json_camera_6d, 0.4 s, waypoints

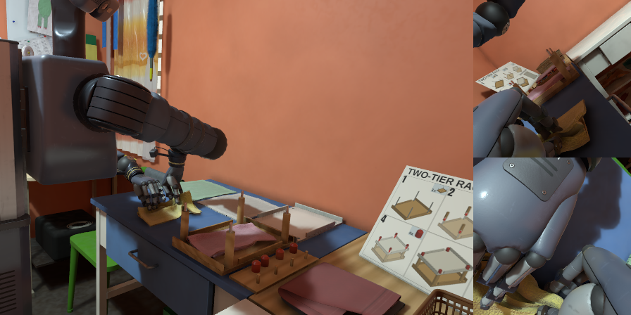R -229 166 1262, 30 93 -22, -63 36 69, 2, tips 15 30 124, 21 48 125, 4 46 125, -13 47 122, -27 49 109. L -307 174 1186, 31 93 -22, -63 37 69, 0, tips 16 -45 121, 21 -60 128, 4 -60 126, -12 -51 122, -28 -87 110. Base. Camera 432, 7 -98 -18
{"right": {"position": [-0.229, 0.166, 1.262], "rotation": [-0.718, 0.071, -0.692, -0.627, 0.364, 0.689], "gripper": 0.002, "thumb": [0.015, 0.030, 0.124], "index": [0.021, 0.048, 0.125], "middle": [0.004, 0.046, 0.125], "ring": [-0.013, 0.047, 0.122], "little": [-0.027, 0.049, 0.109]}, "left": {"position": [-0.307, 0.174, 1.186], "rotation": [-0.718, 0.075, -0.692, -0.625, 0.368, 0.688], "gripper": 0.000, "thumb": [0.016, -0.045, 0.121], "index": [0.021, -0.060, 0.128], "middle": [0.004, -0.060, 0.126], "ring": [-0.012, -0.051, 0.122], "little": [-0.028, -0.087, 0.110]}, "base": [0.000, 0.000, 0.000]}

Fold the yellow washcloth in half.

{"right": {"position": [-0.233, 0.169, 1.267], "rotation": [-0.719, 0.077, -0.690, -0.623, 0.367, 0.690], "gripper": 0.000, "thumb": [0.020, 0.069, 0.104], "index": [0.018, 0.025, 0.113], "middle": [0.005, 0.036, 0.119], "ring": [-0.013, 0.047, 0.122], "little": [-0.027, 0.048, 0.109]}, "left": {"position": [-0.311, 0.177, 1.191], "rotation": [-0.718, 0.075, -0.692, -0.626, 0.367, 0.688], "gripper": 0.000, "thumb": [0.020, -0.074, 0.104], "index": [0.019, -0.029, 0.114], "middle": [0.004, -0.048, 0.120], "ring": [-0.012, -0.049, 0.121], "little": [-0.028, -0.087, 0.110]}, "base": [0.000, 0.000, 0.000]}
